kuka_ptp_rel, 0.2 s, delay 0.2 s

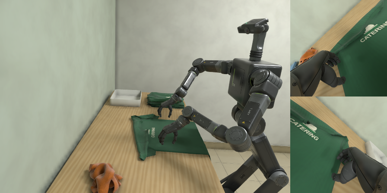R joints 83 57 -123 106 23 -42 90, 465 -287 53, 3 0 -100, 100 0 3, 50, tips 15 14 124, 21 79 125, 4 79 126, -13 80 121, -27 82 110. L joints 32 32 -56 106 12 -75 58, 465 128 53, 3 0 -100, -100 0 -3, 50, tips 15 -15 124, 21 -79 125, 4 -79 125, -13 -80 122, -28 -82 109. Torso joints 379. Base. Camera 579 1293 678, 3 -96 -29, -100 -4 5

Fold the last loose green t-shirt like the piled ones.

R: PTP_REL {A1 -1.77, A2 -0.88, A3 0.45, A4 -1.39, A5 -1.53, A6 0.39, A7 1.23}
R: GRIP(50.3)
L: PTP_REL {A1 0.13, A2 0.13, A3 -1.40, A4 -1.48, A5 -0.49, A6 1.71, A7 1.14}
L: GRIP(49.8)
